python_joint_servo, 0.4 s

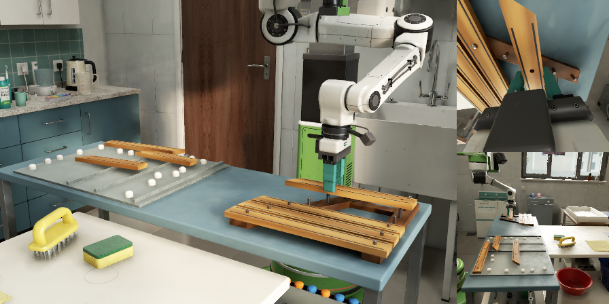R joints -103 89 116 113 -78 -67 77, 565 274 69, 0 1 -100, -100 1 0, 42. Torso joints 502. Base. Camera 1677 675 470, -81 -52 -27, -54 84 0
arm.servo_j([-1.793, 1.553, 2.021, 1.979, -1.358, -1.174, 1.342])
arm.gripper.move(0.042)
torso.move(0.502)
base.move(0.000, 0.000, 0.000)

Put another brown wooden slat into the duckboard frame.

arm.servo_j([-1.796, 1.542, 2.027, 1.969, -1.355, -1.165, 1.354])
arm.gripper.move(0.032)
